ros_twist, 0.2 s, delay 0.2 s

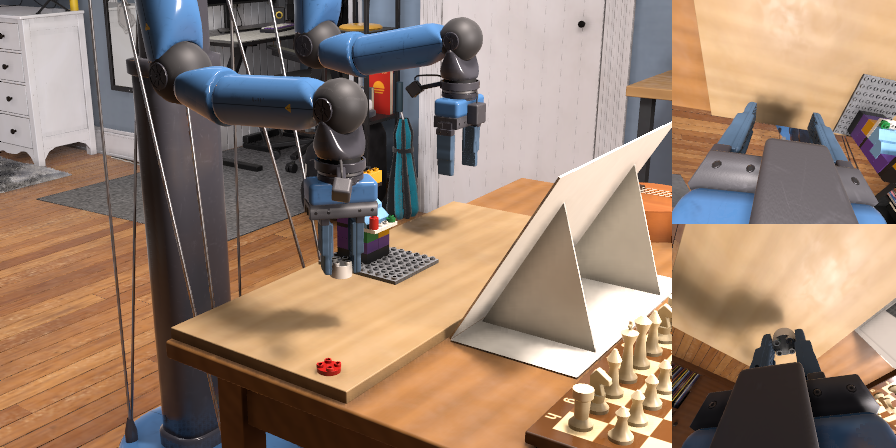R 449 -228 110, 0 -1 -100, 64 77 -1, 30. L 369 220 150, 0 0 -100, 0 -100 0, 73. Base. Camera 1198 -1174 561, -59 74 -31, 78 62 -1

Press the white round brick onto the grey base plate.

right_twist: {linear: {x: -0.059, y: 0.266, z: -0.030}, angular: {x: 0.00, y: -0.03, z: 0.79}}
right_gripper: {position: 0.000}
left_twist: {linear: {x: 0.000, y: 0.000, z: 0.000}, angular: {x: 0.00, y: 0.00, z: 0.00}}
left_gripper: {position: 0.073}
cmd_vel: {linear: {x: 0.000, y: 0.000}, angular: {z: 0.00}}
